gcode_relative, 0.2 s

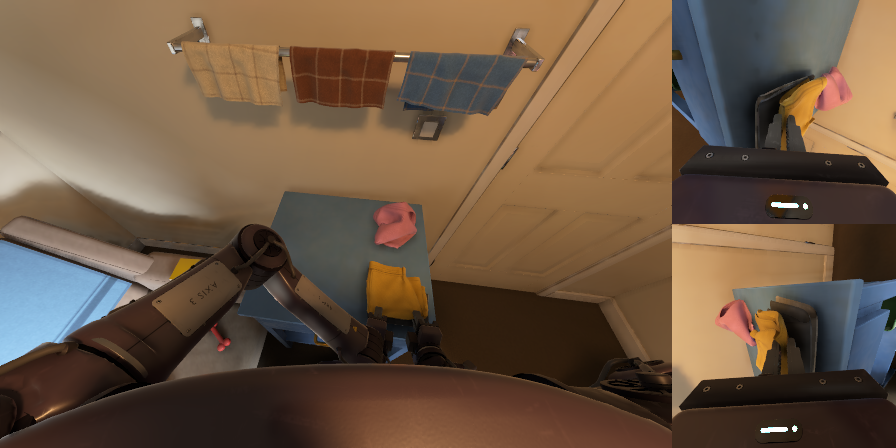R 301 -242 55, 82 -11 -57, -56 8 -82, 8. L 315 -132 54, 78 -28 -56, 57 -8 82, 7. Base. Camera 128 -4 744, 60 -1 -80, -2 -100 0

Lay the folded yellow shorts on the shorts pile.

T1 G91 G1 X0.0 Y0.3 Z0.1 A0.0 B0.0 C0.0 S24.2
T2 G91 G1 X0.0 Y0.0 Z0.0 A0.0 B0.0 C0.0 S23.6
